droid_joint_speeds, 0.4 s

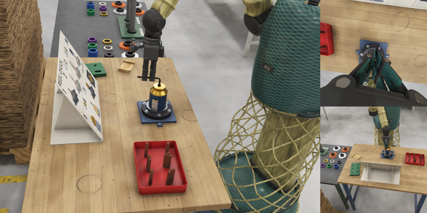R joints 151 2 7 113 -7 -37 39, 686 -166 182, 3 3 -100, -48 -88 -4, 5. Torso joints 602. Camera 1306 866 906, -45 -67 -58, -86 50 10

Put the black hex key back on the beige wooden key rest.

[0.02, -0.03, -0.04, 0.02, 0.09, 0.02, 0.14, 1.00, 0.000]
